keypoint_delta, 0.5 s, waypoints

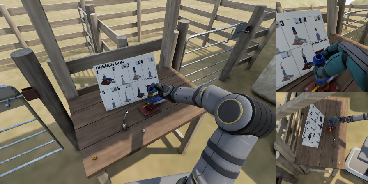R 74 541 596, -64 69 33, 47 1 88, 22, tips 13 23 104, 18 57 105, 4 58 105. Base. Camera 710, 0 68 73, 100 0 0

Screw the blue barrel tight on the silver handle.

R428498451639501629653499558t502522493i499485495m500490497 B500500500
